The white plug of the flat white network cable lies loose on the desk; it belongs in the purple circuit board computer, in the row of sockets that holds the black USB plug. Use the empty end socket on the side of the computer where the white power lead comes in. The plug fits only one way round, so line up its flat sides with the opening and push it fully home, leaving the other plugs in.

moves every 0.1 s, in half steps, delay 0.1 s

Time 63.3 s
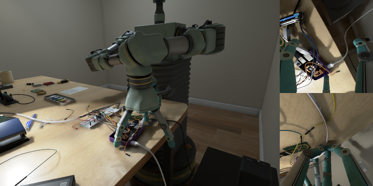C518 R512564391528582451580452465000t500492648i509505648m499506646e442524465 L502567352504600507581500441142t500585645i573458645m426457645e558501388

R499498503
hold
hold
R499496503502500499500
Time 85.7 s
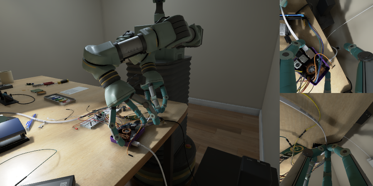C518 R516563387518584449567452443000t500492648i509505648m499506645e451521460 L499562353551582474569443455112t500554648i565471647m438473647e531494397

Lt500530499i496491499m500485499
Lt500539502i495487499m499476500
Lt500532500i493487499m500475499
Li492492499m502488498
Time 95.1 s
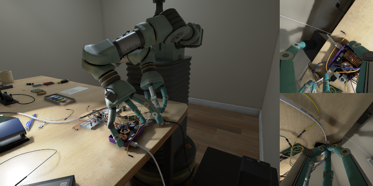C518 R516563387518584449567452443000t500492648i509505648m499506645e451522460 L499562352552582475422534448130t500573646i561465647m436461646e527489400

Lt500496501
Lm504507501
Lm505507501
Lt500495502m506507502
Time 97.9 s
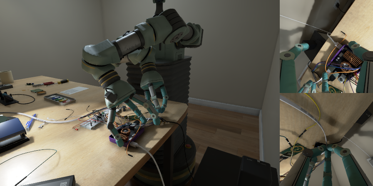C518 R516563387518584449567452443000t500492648i509505648m499506645e451522460 L499562353552582475422534448124t500573645i555468647m439460645e527489400

Lt500489502m508515502
Lt500488502m509517502
Lt500487502m510518502
Lt500485502m512518502
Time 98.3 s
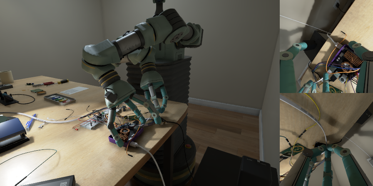C518 R516563387518584449567452443000t500492648i509505648m499506645e451522460 L499562353552582475422534448125t500573646i556468646m436462645e527489400

Lt500484501m514519502
Lt500495501i495503500m506507502
Lt500497501m505505502
Li495503500m504504502
Lt500497501i495503500
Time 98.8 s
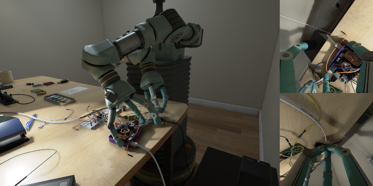C518 R516563387518584449567452443000t500492648i509505648m499506645e451522460 L499562353552582475422534448123t500573646i553469646m436461645e527489400

Lt500497501i495503501
Li495503501m503504502
Li495503500
Li496502500
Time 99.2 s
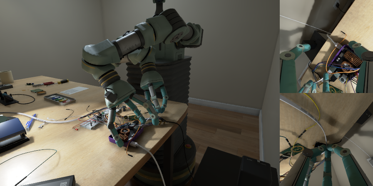C518 R516563387518584449567452443000t500492648i509505648m499506645e451522460 L499562353552582475422534448119t500573646i548473647m436461645e527489400

Li496502500m502503501
Li496502500m501503501
Li496502500
Li496502500
Li496503500m501503501
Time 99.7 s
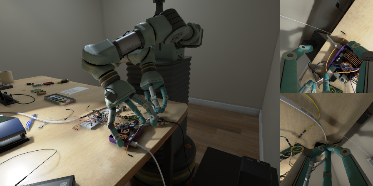C518 R516563387518584449567452443000t500492648i509505648m499506645e451522460 L499562353552582475422534448115t500572646i542476647m435461646e527489400

Li496503500
Li496503500m501502501
Li495502500
Li495502500
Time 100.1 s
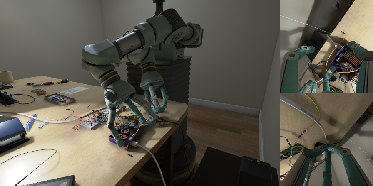C518 R516563387518584449567452443000t500492648i509505648m499506645e451522460 L499562353552582475422534448111t500572646i538479647m435461646e527489400

Li495502500
Li495503499m500502500
Li495503499
Li496503500
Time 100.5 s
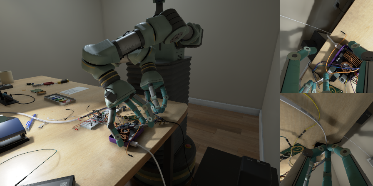C518 R516563387518584449567452443000t500492648i509505648m499506645e451522460 L499562353552582475422534448107t500572646i531482646m435461646e527489400

Li496502500
Li497502500
Li496502500
Li496502500
Li496502500
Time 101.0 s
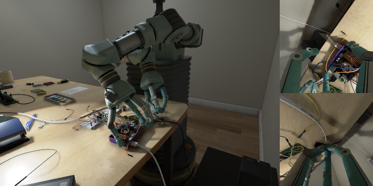C518 R516563387518584449567452443000t500492648i509505648m499506645e451522460 L499562353552582475422534448103t500572646i526485646m435461646e527489400

Li496502500
Li496502500
Li497502500
Li496502500
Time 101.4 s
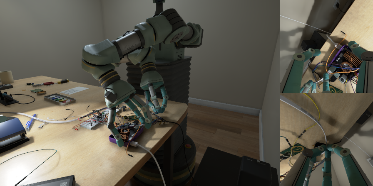C518 R516563387518584449567452443000t500492648i509505648m499506645e451522460 L499562353552582475422534448100t500572646i522487646m435461646e527489400

Li496502500
Li496502500
Li496503500
Li496503500
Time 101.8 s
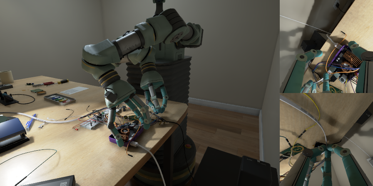C518 R516563387518584449567452443000t500492648i509505648m499506645e451522460 L499562353552582475422534448096t500572646i517490646m435461646e527489400

Li496503500
Li496502500
Li496502500
Li496502500
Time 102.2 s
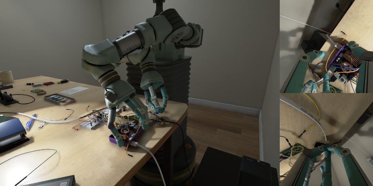C518 R516563387518584449567452443000t500492648i509505648m499506645e451522460 L499562353552582475422534448093t500572646i513493647m435461646e527489400

Li496503500
Li496503500
Li496503500
Li495502500
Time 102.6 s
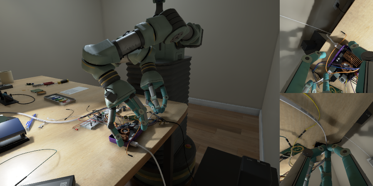C518 R516563387518584449567452443000t500492648i509505648m499506645e451522460 L499562353552582475422534448089t500572646i508496647m435461646e527489400

Lt500486501i496502498m505505502
Lt500475500i487507490m519513504
Lt500465498i477513479m536523502
Lt500457494i472516472m550532497
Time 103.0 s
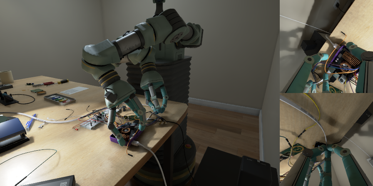C518 R516563387518584449567452443000t500492648i509505648m499506645e451522460 L499562353552582475422534448083t500564646i494503638m435456645e527489400

L502496504i481511482
Lt500461495i493504496m547539497
Lt500462494i501500505
Lm545543496
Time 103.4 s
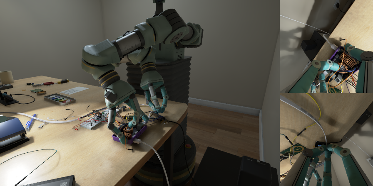C518 R516563387518584449567452443000t500492648i509505648m499506645e451522460 L499562352552582475422534447093t500559646i478513624m441448645e527489400

Li500500501
Li498501499
hold
hold
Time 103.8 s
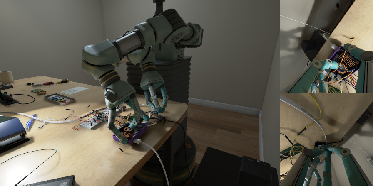C518 R516563387518584449567452443000t500492648i509505648m499506645e451522460 L499562352552582475422533447092t500560646i478513626m444447644e527489400

hold
hold
hold
L500498504
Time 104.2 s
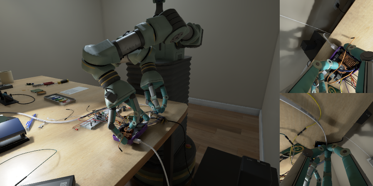C518 R516563387518584449567452443000t500492648i509505648m499506645e451522460 L499562352552582475422533447092t500560646i478513626m444447644e527489400

L497498504498500501500
L493500503
L490500503496498502500
L488502503496496502500
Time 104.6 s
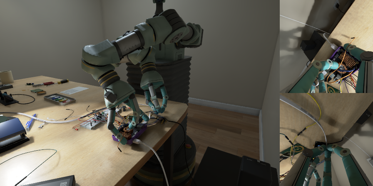C518 R516563387518584449567452443000t500492648i509505648m499506645e451522460 L499562352551582475422533447092t500559646i478513626m445446644e527490400

L489502505
L491500504
L495498504498498501500
L497498504
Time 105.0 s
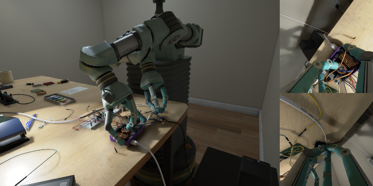C518 R516563387518584449567452443000t500492648i509505648m499506645e451522460 L497563352551582475423531445092t500559646i478513626m445445644e525491401

hold
L499498503
hold
hold
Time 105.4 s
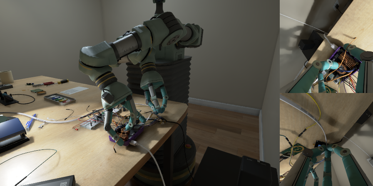C518 R516563387518584449567452443000t500492648i509505648m499506645e451522460 L496563352551582475423531444092t500559646i478513626m446445644e525491401

hold
hold
hold
hold
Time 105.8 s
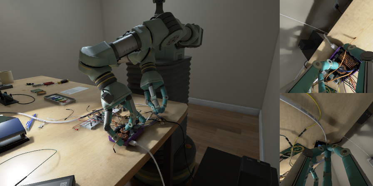C518 R516563387518584449567452443000t500492648i509505648m499506645e451522460 L496563352551582475423531444092t500559646i478513626m446445644e525492401

hold
hold
L502496504497500499500t500450487i492505487m555556486
L500498504t500448485i490506484m559557483
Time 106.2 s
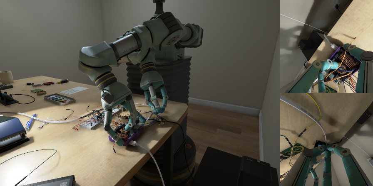C518 R516563387518584449567452443000t500492648i509505648m499506645e451522460 L496563352551582474423530444093t500559646i476514624m447444644e525491401

L500498504496498500500t500447484i492505487m558559482
Li498501498m557560482
L500500504498498501500i501500503
hold
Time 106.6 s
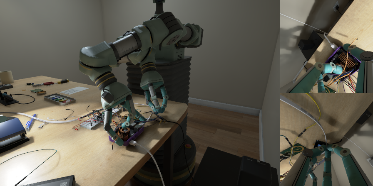C518 R516563387518584449567452443000t500492648i509505648m499506645e451522460 L496563352551582473423529443096t500559646i471517617m449444644e525491401

Li499500499m556559481
Rt500515492i482490489m510489492
Rt500511495i487492493m505492496
Rt500510496i489493494m503493497
